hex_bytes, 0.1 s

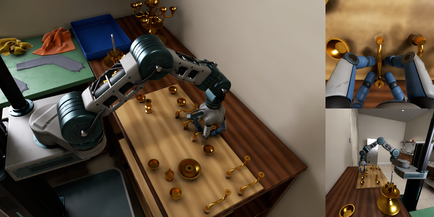R 181 817 652, 0 100 0, 32 0 95, 35, tips 0 -26 157, 28 0 157, 0 28 157, -27 0 157. Base. Camera 853, -1 72 69, 100 1 0

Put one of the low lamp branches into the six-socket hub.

800800800800800800CF2800800800800800800800800800800800800800800800
